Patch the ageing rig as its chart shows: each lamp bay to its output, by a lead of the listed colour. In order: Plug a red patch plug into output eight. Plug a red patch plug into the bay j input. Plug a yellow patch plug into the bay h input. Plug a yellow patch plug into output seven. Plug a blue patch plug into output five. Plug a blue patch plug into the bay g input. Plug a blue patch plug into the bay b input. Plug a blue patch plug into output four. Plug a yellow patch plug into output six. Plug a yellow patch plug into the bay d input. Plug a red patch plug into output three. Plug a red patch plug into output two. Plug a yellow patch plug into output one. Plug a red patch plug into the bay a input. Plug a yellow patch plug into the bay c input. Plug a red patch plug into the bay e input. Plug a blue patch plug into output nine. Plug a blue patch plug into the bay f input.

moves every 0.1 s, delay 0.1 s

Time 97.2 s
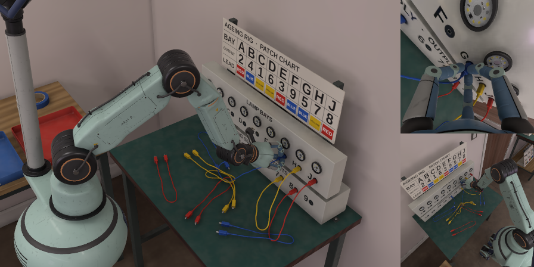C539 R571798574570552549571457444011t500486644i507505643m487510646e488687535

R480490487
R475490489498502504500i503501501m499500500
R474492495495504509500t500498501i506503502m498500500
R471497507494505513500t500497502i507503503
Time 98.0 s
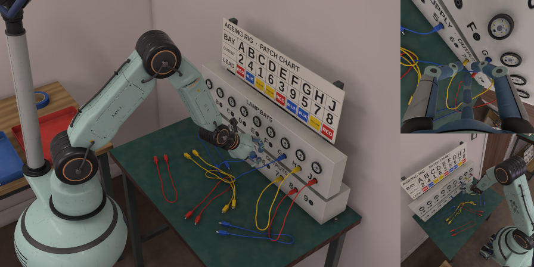C539 R550796576559572538576468443020t500482646i515509646m484510647e475673539

R470513535493501514500
R471515536493501514500i501500500
R471517536493501514500
R470518538492502514500
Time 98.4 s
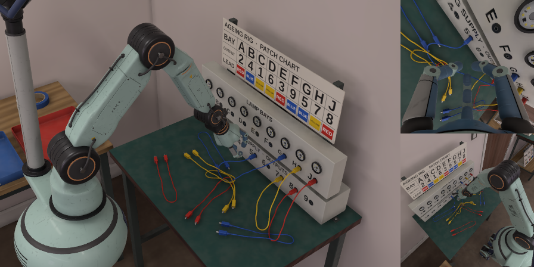C539 R537802591542586528580479444021t500481646i516509646m484509647e470674548

R470520539492502514500
R471523540492503514500
R474525538492504514500
R477526534492505515500
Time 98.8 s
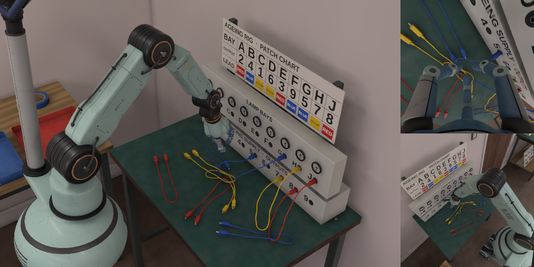C539 R524811608524596516581489443021t500481646i516509646m484509647e469682561

R481529529492506514500
R488530519493506512500
R494530511495506509500
R498518504498504505500
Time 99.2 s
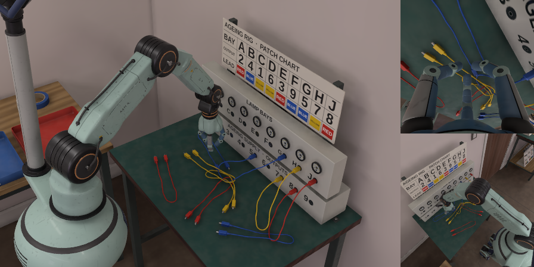C539 R515824620504600502577498437021t500481646i516509646m484509647e472698573

R500506500
R500500499500500500500
hold
hold
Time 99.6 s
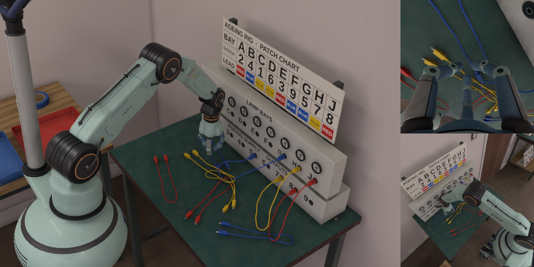C539 R514828621500600500575500434021t500481646i516509646m484509647e474703575

R501511500
R502520500500501500500
R502521500
R501516500
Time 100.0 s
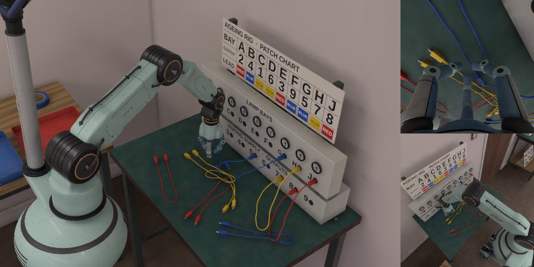C539 R515833621500600500575500434021t500481646i516509646m484509647e475706576

R499511499
R500507500
hold
R500502500
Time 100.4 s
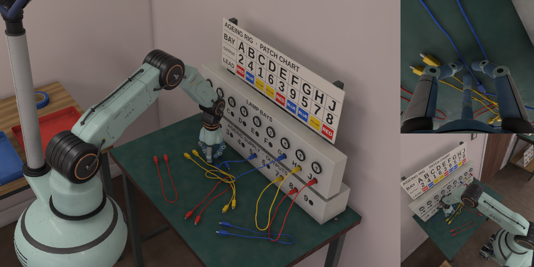C539 R515838620500600500575500433021t500481646i516509646m484509646e476710577

Rt500505500i496498500m504498500
hold
Rt500505500m504498500
Rt500505500i496498500m505497500
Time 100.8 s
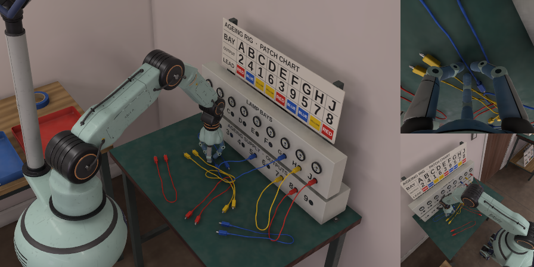C539 R515838620500600500575500433015t500485646i513508646m485509647e476710577

Rt500505500i496498500
Rt500505500i496498500m505497499
Rt500505500i496498500m506497499
Rt500505500i496498500m507496499
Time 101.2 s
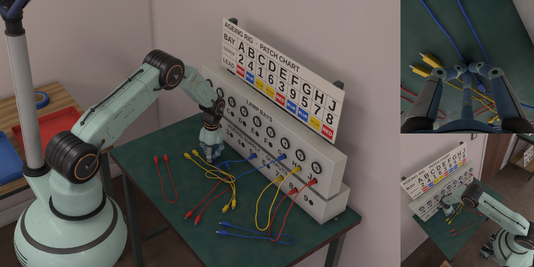C539 R515838620500600499575500433008t500491647i509505646m486508648e476710577

Rt500505500i496498500
Rt500505500i495497500m507496499
Rt500506499i495496499m508496498
Ri494496499m509495498
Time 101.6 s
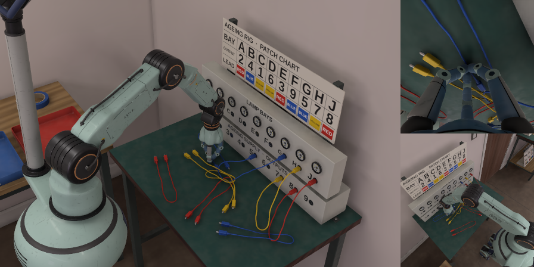C539 R515837620500600499575500433002t500496648i507505648m487507649e476710577

Rt500504499i493495498
Ri494495498m508496498
Rm508495498
Rm509495498
